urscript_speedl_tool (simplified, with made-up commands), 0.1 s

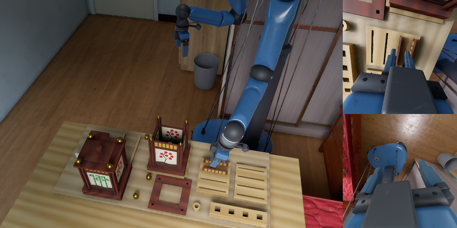R 55 957 1409, -1 100 0, -32 0 95, 94. L 180 1073 740, -24 97 6, 20 -1 98, 22. Base. Camera 1940, 0 72 69, 100 0 0

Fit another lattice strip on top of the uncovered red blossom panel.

right: speedl(in_tool([0.000, 0.000, 0.000, 0.00, 0.00, 0.00]), a=5)
right: rq_move(0)
left: speedl(in_tool([-0.015, 0.002, 0.042, 0.01, 0.00, 0.03]), a=5)
left: rq_move(196)
set_base([0.000, 0.000, 0.00])
